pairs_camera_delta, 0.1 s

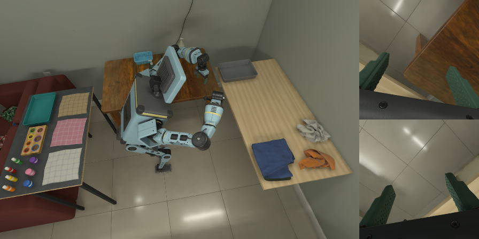R 250 -33 1378, 5 54 84, 43 -77 47, 77. L 182 -335 1571, 4 55 84, -57 -67 47, 88. Base. Camera 2207, -4 -55 -83

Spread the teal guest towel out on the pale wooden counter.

R: position x=+2 y=+0 z=+1 rotation rx=-0.1 ry=+0.0 rz=+0.1 | L: position x=+2 y=+0 z=+1 rotation rx=+0.0 ry=-0.1 rz=+0.1 | base forward=-16 left=+2 turn_left=+0.0
